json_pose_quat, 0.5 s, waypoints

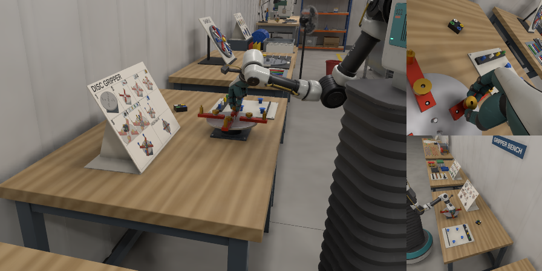R 424 -444 910, 1 1 -100, 22 -98 -1, 19, tips 14 28 124, 24 62 125, 6 62 125, -10 42 56, -22 42 51. Base. Camera 679 933 1327, -8 -93 -36, -100 9 1
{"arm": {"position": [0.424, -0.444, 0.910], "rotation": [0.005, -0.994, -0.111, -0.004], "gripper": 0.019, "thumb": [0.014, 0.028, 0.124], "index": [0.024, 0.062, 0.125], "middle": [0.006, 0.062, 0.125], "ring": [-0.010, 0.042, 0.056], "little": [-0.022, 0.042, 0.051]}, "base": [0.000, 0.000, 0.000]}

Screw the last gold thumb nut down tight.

{"arm": {"position": [0.425, -0.442, 0.910], "rotation": [0.002, -0.982, 0.190, 0.000], "gripper": 0.004, "thumb": [0.017, 0.040, 0.121], "index": [0.023, 0.054, 0.123], "middle": [0.006, 0.056, 0.123], "ring": [-0.011, 0.043, 0.056], "little": [-0.021, 0.041, 0.051]}, "base": [0.000, 0.000, 0.001]}
